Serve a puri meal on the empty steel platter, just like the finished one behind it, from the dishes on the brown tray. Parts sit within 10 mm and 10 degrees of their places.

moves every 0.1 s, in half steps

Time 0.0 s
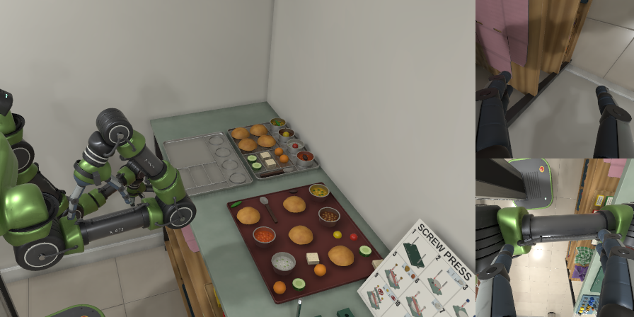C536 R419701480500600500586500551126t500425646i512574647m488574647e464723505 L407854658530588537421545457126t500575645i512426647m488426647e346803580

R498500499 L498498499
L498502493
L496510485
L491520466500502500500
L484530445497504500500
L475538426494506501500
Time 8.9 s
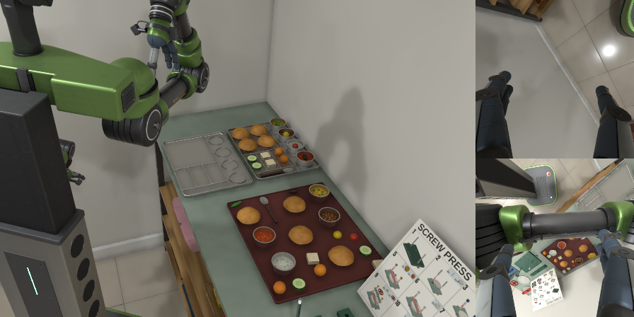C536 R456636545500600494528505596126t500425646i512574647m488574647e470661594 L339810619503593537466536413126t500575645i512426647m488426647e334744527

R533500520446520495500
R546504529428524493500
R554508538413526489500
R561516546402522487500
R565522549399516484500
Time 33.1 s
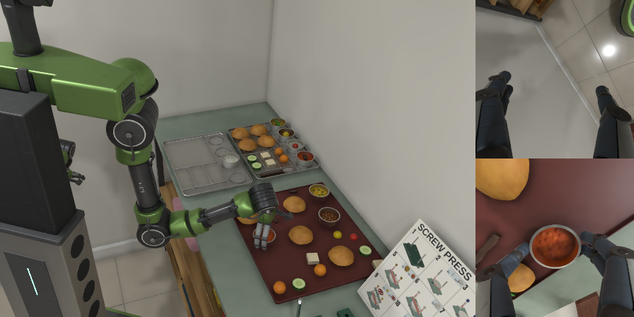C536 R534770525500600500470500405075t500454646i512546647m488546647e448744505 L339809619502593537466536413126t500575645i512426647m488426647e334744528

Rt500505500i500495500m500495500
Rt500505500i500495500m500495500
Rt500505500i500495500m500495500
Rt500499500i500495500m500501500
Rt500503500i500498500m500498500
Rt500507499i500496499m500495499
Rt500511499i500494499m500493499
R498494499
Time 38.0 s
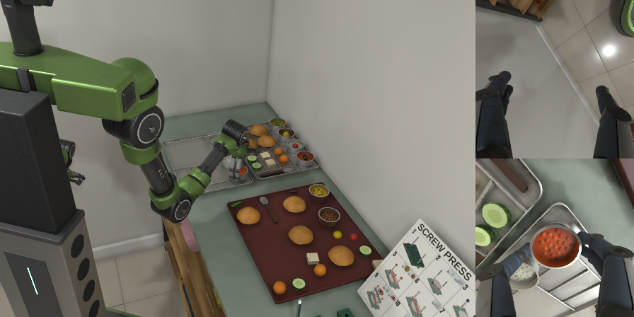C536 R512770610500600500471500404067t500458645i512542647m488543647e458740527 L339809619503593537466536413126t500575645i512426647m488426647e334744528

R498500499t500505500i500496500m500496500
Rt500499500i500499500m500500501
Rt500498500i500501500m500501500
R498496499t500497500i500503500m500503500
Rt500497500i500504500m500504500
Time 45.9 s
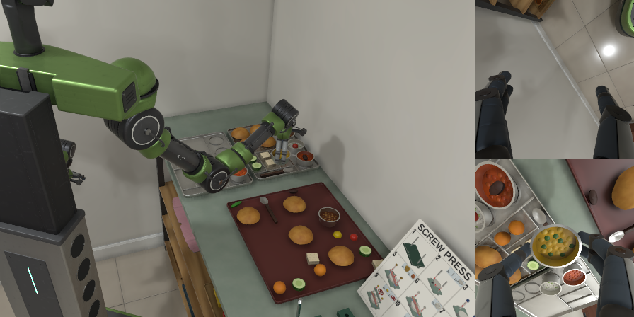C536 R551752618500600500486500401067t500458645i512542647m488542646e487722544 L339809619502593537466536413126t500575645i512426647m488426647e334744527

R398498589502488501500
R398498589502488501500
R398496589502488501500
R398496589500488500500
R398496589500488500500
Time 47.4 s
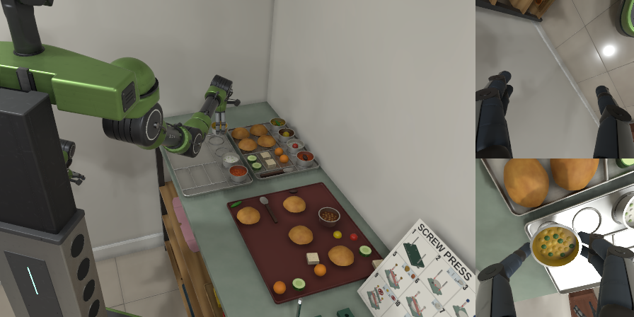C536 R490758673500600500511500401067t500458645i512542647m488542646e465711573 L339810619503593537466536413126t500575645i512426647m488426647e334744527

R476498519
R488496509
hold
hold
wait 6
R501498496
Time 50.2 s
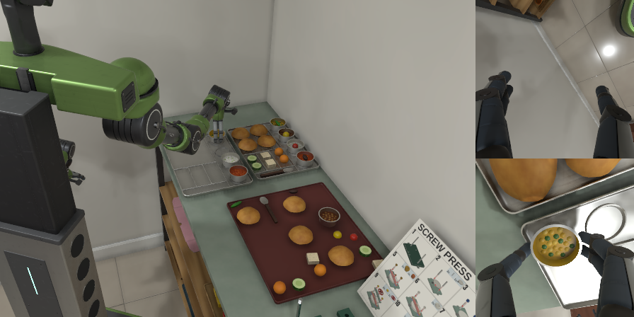C536 R488770675500600501512501401069t500457645i512543647m488544647e464709575 L339810619503593537466536413126t500575645i512426647m488426647e334744527

R500496497t500496500i500503500m500503500
R500494497t500493500i500507500m500507500
R498492499i500506500m500505500
R498488499
R500478497
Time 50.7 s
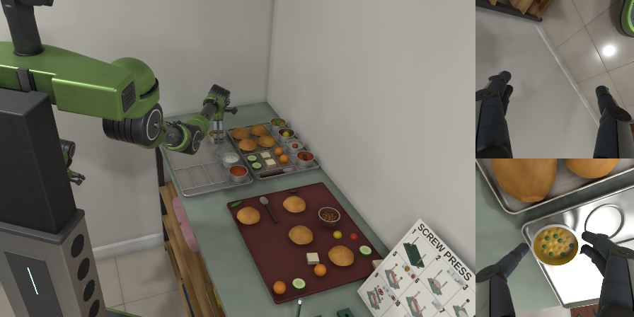C536 R488769675500600501512501401083t500450645i512549647m488549647e464709575 L339810619503593537466536413126t500575645i512426647m488426647e334744527

R502466494
R516452479
R530444460
R551448436500498500500
R565460417
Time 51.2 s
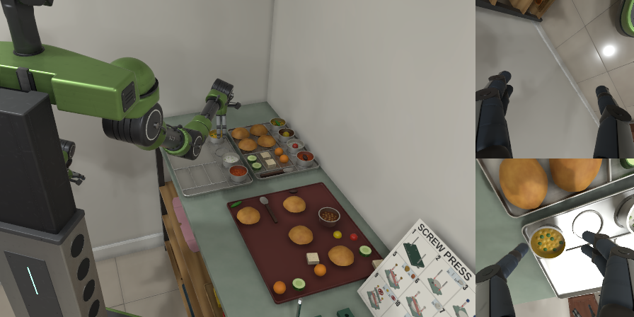C536 R493760670500600501512501401083t500449645i512550647m488550647e466713571 L339810619503593537466536413126t500575645i512426647m488426647e334744527

R578476403
R583488400499498502500
R583494400499496502500
R583498400
R583500397
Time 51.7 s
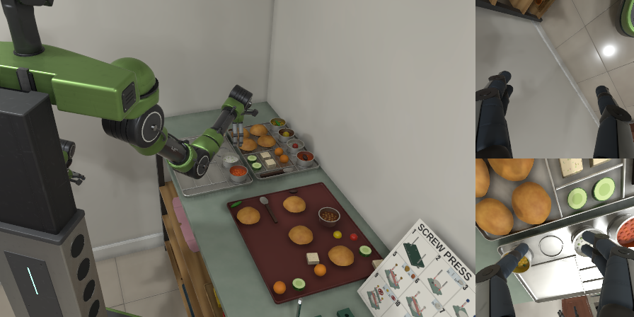C536 R510757649499600501514501401083t500449645i512550647m488550647e472722558 L339809619503593537466536413126t500575645i512426647m488426647e334744527

R583500397498498499500
R581498399
R581498399498498499500
R583498400500498500500
R581500399500496500500
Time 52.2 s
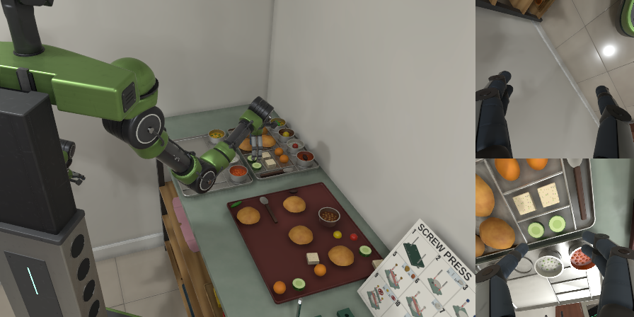C536 R529757627500600501516501401083t500449645i512550647m488550647e478727546 L339809619503593537466536413126t500575645i512426647m488426647e334744527

R583500400
R581500399
R581500399498498499500
R581498399
R581498399500498500500
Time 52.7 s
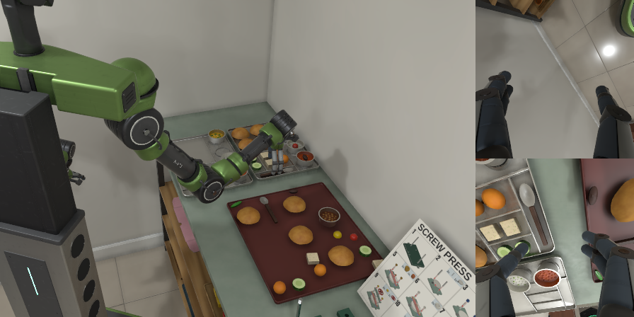C536 R545757608500600501517501402083t500449645i512550647m488550647e484727537 L339809619503593537466536413126t500575645i512426647m488426647e334744527

R581498399500498500500
R581498399500496500500
R583498400
R583498400
R581500399497498500500
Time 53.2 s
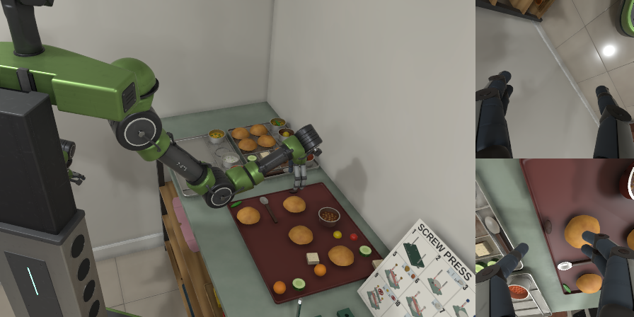C536 R565758584500600501520501402083t500449645i512550647m488550647e494725530 L339809619503593537466536413126t500575645i512426647m488426647e334744528

R581500399
R581500399498498499500
R581498399500498500500
R579498402
R569498412500498500500
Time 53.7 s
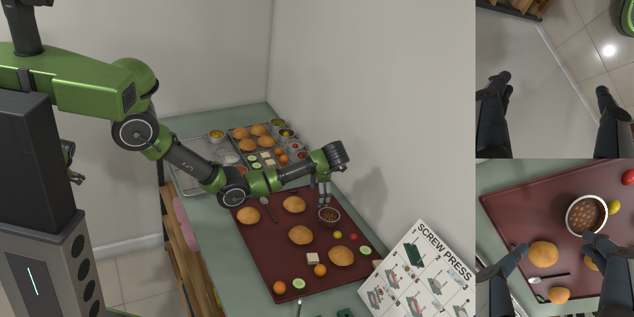C536 R584758562499600501521501402083t500449645i512550647m488550647e506717522 L339809619503593537466536413126t500575645i512426647m488426647e334744528

R557498428
R539498449500498497500
R524498465
R512498481
hold
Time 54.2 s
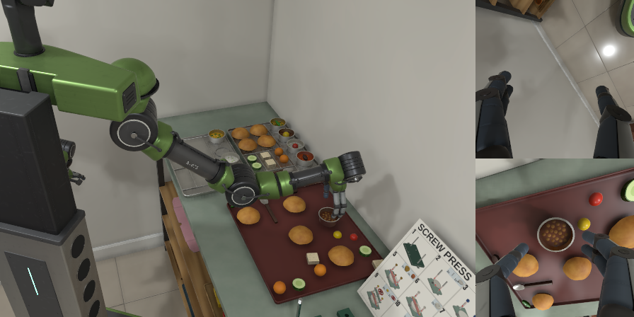C536 R592758551500600501522501402083t500449645i512550647m488550647e512711518 L339809619502593537466536413126t500575645i512426647m488426647e334744528

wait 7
R496496499
hold
hold
hold
R496516499t500497500i500502500m500502500
R494534501499500502500
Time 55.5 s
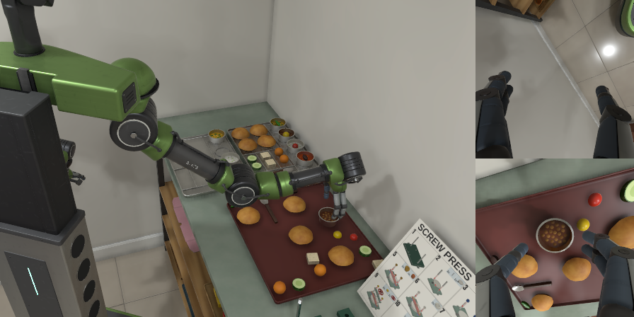C536 R592760551500600501522501402085t500448645i512551647m488550647e512712518 L339809619502593537466536413126t500575645i512426647m488426647e334744528

R493552500t500498500m500502500
R496556499
R497546498
R497532498
hold
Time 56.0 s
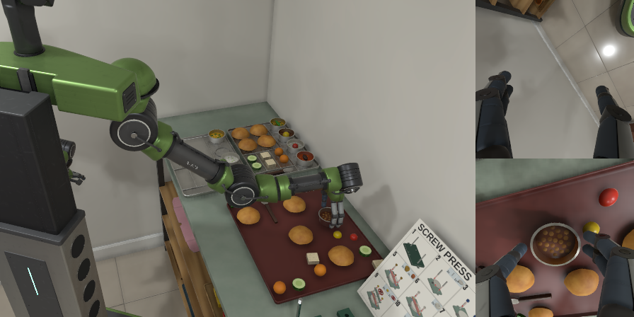C536 R592770551499600500522500402087t500447645i512551647m488552647e511712518 L339809619502593537466536413126t500575645i512426647m488426647e334744528

hold
hold
R498498499
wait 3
Rt500505500i500496500m500496500
hold
Rt500505500m500496500
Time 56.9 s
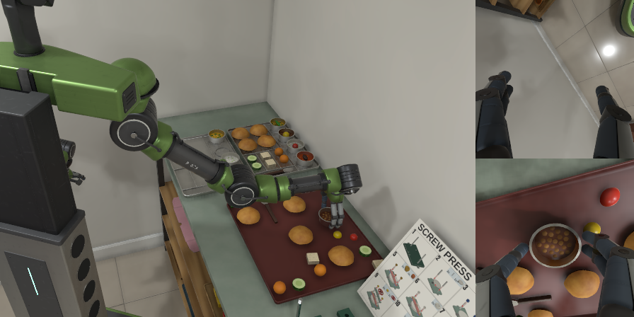C536 R592770551499600500522500402082t500450645i512549647m488549647e511712518 L339809619502593537466536413126t500575645i512426647m488426647e334744528

Rt500505500i500496500m500496500
Rt500505500i500496500m500496500
Rt500505500i500496500m500495500
Rt500505500i500496500m500495500
Rt500505500i500496500m500495500
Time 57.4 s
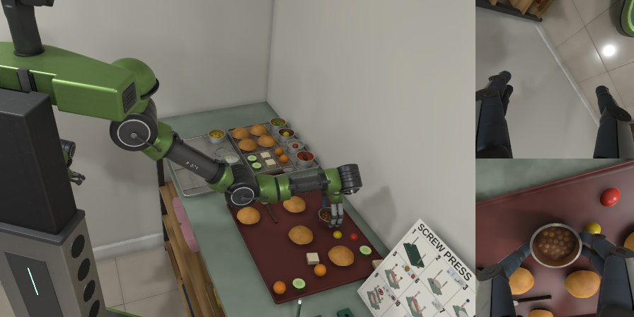C536 R592770551499600500522500402069t500457646i512543647m488543647e511712518 L339809619502593537466536413126t500575645i512426647m488426647e334744528

Rt500501500i500496500m500500499
Rt500501500i500500499m500499500
Rt500505500i500497500m500497500
Rt500509499i500495499m500493500
Rt500510499i500493500m500492500
hold
R498492499t500509499i500492499m500491499
R498482499
R496464502501498498500
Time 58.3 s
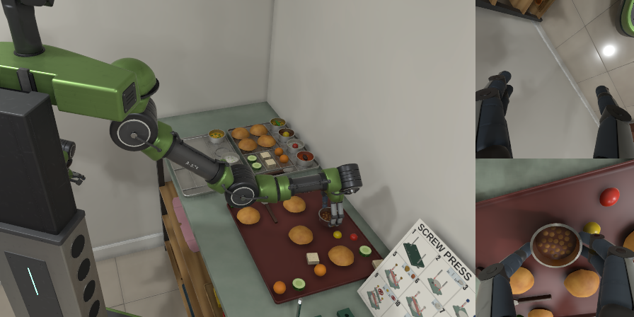C536 R592770551499600500522500402066t500459645i512542646m488542647e511712518 L339809619502593537466536413126t500575645i512426647m488426647e334744528

R490442507
R472428524500494500500
R451420548500490500500
R430430570500486500500
R415448586500482500500
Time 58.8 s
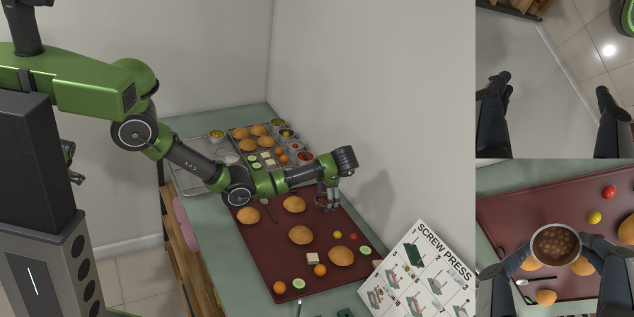C536 R585756559500600500527500404066t500459645i512542646m488542647e507715521 L339809619502593537466536413126t500575645i512426647m488426647e334744528

R407468593500480500500
R405484596499478502500
R404492598500480503500
R404496598502480501500
R402498597502480501500
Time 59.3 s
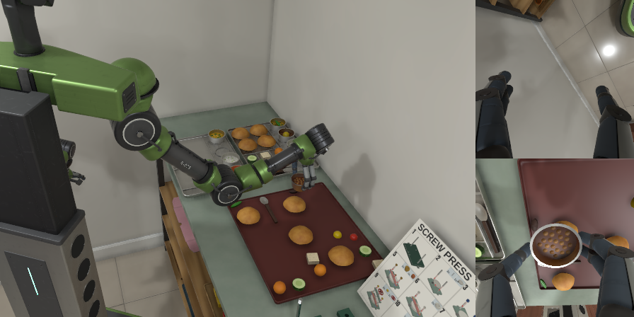C536 R566752580500600500541500409066t500459645i512542646m488542647e498722530 L339809619502593537466536413126t500575645i512426647m488426647e334744528

R404496598500478500500
R403496599500478500500
R403496599500480500500
R401496598502480501500
R404496598502480501500
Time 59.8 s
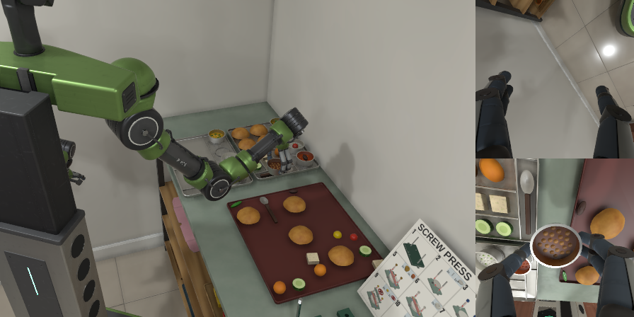C536 R545752601500600500555500417066t500459645i512542646m488542647e489724539 L339809619502593537466536413126t500575645i512426647m488426647e334744528

R404496598502480501500
R404496598500480500500
R404498598500480500500
R404502598502478501500
R404508598502478501500
